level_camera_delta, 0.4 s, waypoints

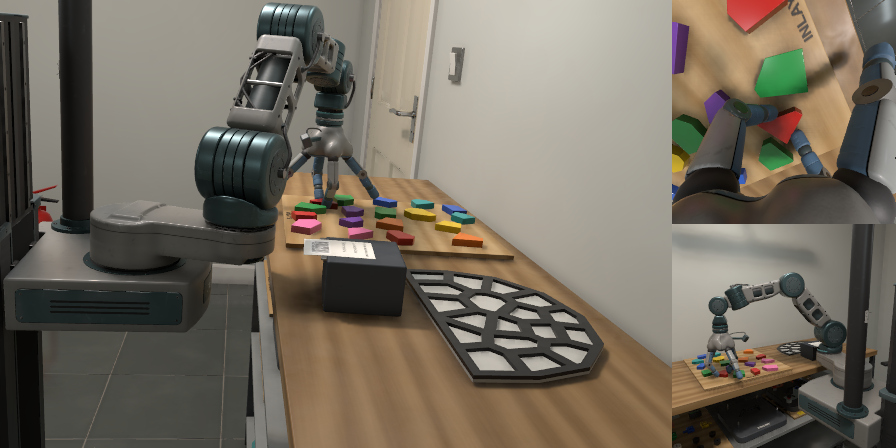R 1 327 1420, 0 100 0, -31 0 95, 32, tips 0 -25 158, 118 0 143, 0 26 157, -118 0 143. Base. Camera 359, 2 26 97, 100 -9 0

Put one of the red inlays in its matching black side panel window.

R501487500500500500486t500503499i495500504m500494498r505500504 B500500500
